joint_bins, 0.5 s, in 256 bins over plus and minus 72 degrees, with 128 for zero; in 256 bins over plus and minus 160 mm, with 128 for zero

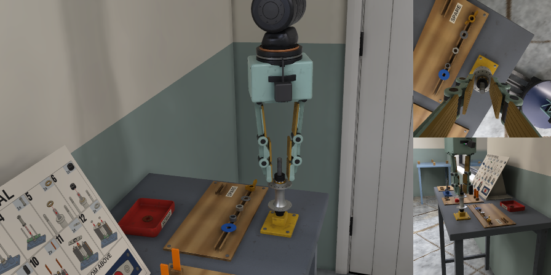R joints 7 37 107 0 36 62, 763 -93 142, 0 0 -100, -93 -36 0, 34. Torso joints 164. Camera 548 861 612, 34 -86 -37, -94 -35 -6

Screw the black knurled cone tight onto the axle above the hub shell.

128 128 128 128 128 51 49 128
